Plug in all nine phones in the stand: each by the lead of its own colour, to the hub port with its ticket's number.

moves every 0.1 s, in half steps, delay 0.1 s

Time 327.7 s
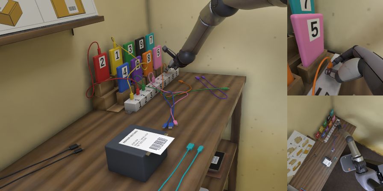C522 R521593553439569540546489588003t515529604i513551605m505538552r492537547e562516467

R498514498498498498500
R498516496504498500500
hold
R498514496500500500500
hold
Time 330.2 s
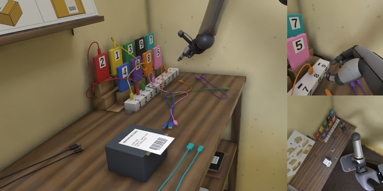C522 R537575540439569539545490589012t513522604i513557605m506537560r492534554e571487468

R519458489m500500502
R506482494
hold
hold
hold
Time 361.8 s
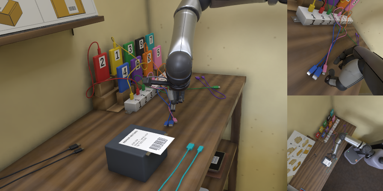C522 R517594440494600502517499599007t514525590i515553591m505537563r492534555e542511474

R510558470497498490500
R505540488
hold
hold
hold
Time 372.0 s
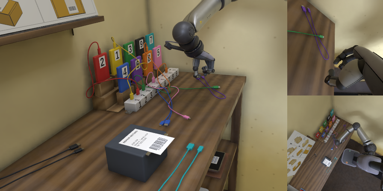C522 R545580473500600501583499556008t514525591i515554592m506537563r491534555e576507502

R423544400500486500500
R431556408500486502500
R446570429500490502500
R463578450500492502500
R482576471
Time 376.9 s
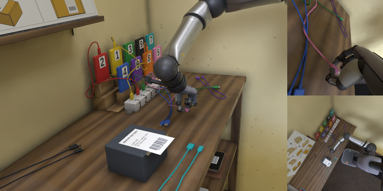C522 R528599451500600500576500565002t515528590i516549591m506537554r491535549e555517478

R461386518519496517500m500501499e494422504
R447380523525494521500r500501499e491400485
R440378527527494523500e491388473
R438382529529494526500r500500499e496388466
R436380533531494528500e502402468
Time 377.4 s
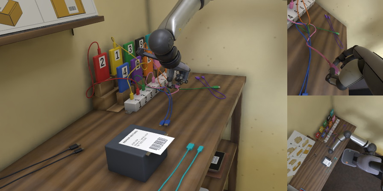C522 R519577455488599512573500568002t515528590i515548591m506538553r491536548e554501478

R440382539532492530500e508406468
R445384545534492532500e515412473
R459388558534492534500e527416489
R474396573534492534500
R503418592532492534500
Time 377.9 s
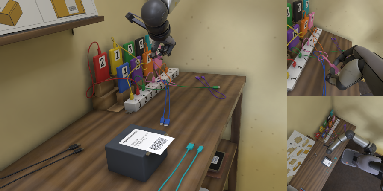C522 R506553464467589532570500572002t515528590i515548591m506538553r491536547e556481472

R528444608532492534500
R546474617532492536500
R550492621532492536500
R549506623532492536500
R547514625530492536500
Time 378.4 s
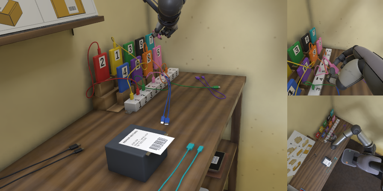C522 R509541486445569547565500576002t515528590i515548591m506538553r491536547e567471482

R545520627530492536500
R543524629530492538500
R541528630530492538500e539534554
R537530630528492536500e537542552
R535532632526492535500
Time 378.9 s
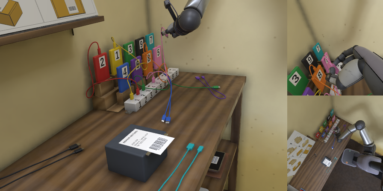C522 R517544513427541555561500579001t515529590i515548591m506538553r491536547e577474494

R531530632526492533500
R525532634524492533500t500512494i503487492m500500499
R515534633524494531500
R495538630522494529500
R473540621519494527500
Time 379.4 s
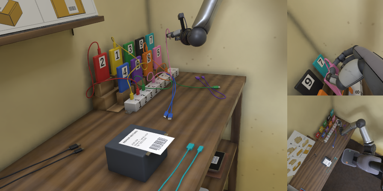C522 R523551541418512556556501583001t515529590i515548591m506538553r491536547e582485502

R451540595513496519500
R436536571
R435528547
R442520531
R461512516
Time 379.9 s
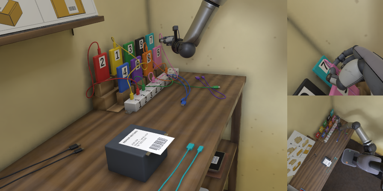C522 R514558561416497554554500584001t514529590i515548592m506538552r491536547e575501502

hold
hold
hold
hold
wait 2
R500496498
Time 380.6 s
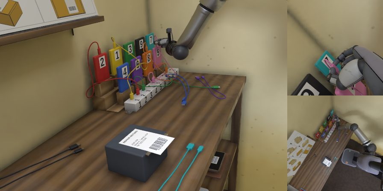C522 R509560563416497554554500584001t514529590i515548592m506538552r491536547e572505500

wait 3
R500498498504504500500
R500500498506508500500
R498502498506508500500
R500504498
R500502498
R502504498
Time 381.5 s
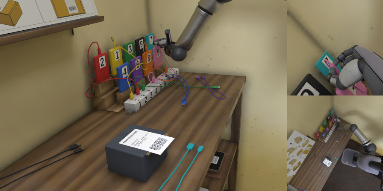C522 R509560563418496557557498582001t514529590i515548592m506538552r491536547e571507499

Rt501511495i503486490
R500504498
R500502498
R500502498
hold
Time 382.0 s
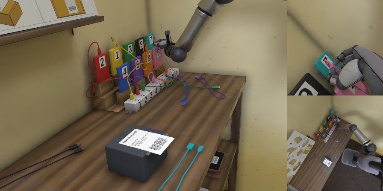C522 R509561563418496557558498582001t514529590i516548592m506538552r491536547e571508498

hold
R500500498500502500500t502514494i503484489
R500502496t502519490i504480484
R500504496502502500500t503520489i505480483
R500506496502502498500i505479482
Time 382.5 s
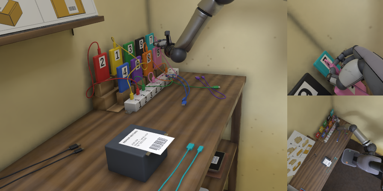C522 R509561563419495558558498581001t515530590i516548592m506538552r491536547e571509498

R500508496
R498508496504500496500
R498508496
R498506498502500496500
hold
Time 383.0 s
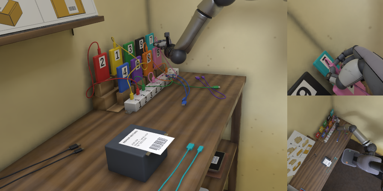C522 R509562563419495558559495581000t516530589i515548592m506538552r491536547e570510498

hold
hold
hold
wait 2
R500508496500502496500
R498510496500504494500
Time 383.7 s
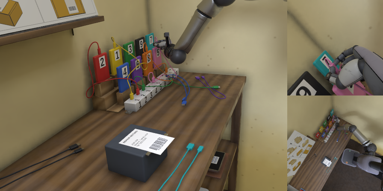C522 R509562563419496559559495581000t516530589i515548591m506538552r491536547e570510497

R498512496501508490500
R498512498501508488500
R498514498501506486500t500518490
R496514498499502486500
R496514498499500488500
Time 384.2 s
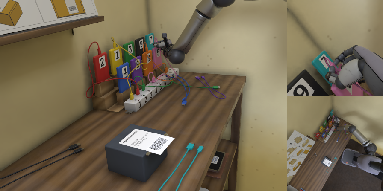C522 R509563563422500562562490578000t517530589i515548592m506538552r491536547e569511497

hold
R498512496500500504500
R500512496499500514500
R500512496501500516500
Rt499518491i505478481
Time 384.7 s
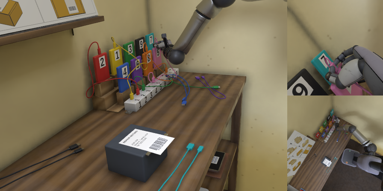C522 R509564563422500562562491578000t517530589i515548592m506538552r491536547e569511496

R498506496500500500500
R498506496498500492500
R498506498
hold
hold
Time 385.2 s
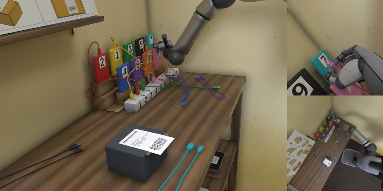C522 R509564563422500562562491578000t517530590i516548592m506538552r491536547e569512496

R498506498500500498500
hold
hold
R498506498498500498500
R498508498496502496500
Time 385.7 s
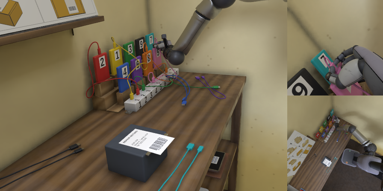C522 R508564563422500562562490578000t517530590i516548592m506538552r491536547e568512496

R498508498492502496500
R498508498490502497500
R500508498490502499500
R500510498
Rt498518491i505478480
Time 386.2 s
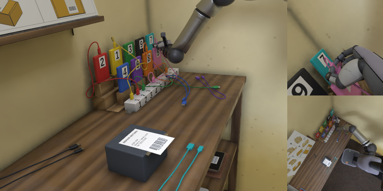C522 R509564563423504563563493577000t517530590i516548592m506538552r491536547e569510497

hold
hold
R500502498t499510496i502487491
R500496498t501500500i500499500
R500494498t501499500i500501500
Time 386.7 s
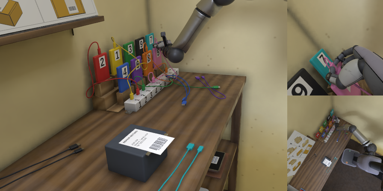C522 R509564563423505564563494577001t516530590i516548592m506538552r491536547e569510497

R502494498t500498500i499503500
R512492493t500496501i500503499
R523488487t499495501i499506499m500499502r500499502
R541482478t498494501m500499505r500499504
R556474469t498498500i499503500m500500506r500499504
